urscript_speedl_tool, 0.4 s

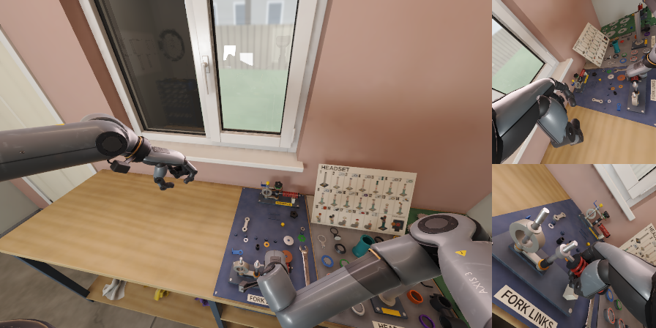R 98 660 253, 16 99 -3, 12 1 99, 0, tips 18 46 118, 24 57 121, 6 59 122, -14 62 120. L -201 336 366, 1 100 0, -79 1 -62, 13, tips 17 -25 108, 26 -67 109, 6 -44 75, -13 -40 67. Base. Camera 728, 0 58 81, 100 0 0

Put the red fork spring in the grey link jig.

speedl(in_tool([0.000, 0.001, 0.003, 0.00, 0.00, 0.00]), a=5) # right
rq_move(255) # right
set_thumb([0.002, 0.015, -0.004]) # right
set_index([-0.001, -0.012, -0.001]) # right
set_middle([0.000, -0.010, -0.002]) # right
set_ring([0.001, 0.004, 0.003]) # right
speedl(in_tool([0.000, 0.000, 0.000, 0.00, 0.00, 0.00]), a=5) # left
rq_move(219) # left
set_thumb([0.000, 0.000, 0.000]) # left
set_index([0.000, 0.000, 0.000]) # left
set_middle([0.000, 0.000, 0.000]) # left
set_ring([0.000, 0.000, 0.000]) # left
set_base([0.000, 0.000, 0.000])
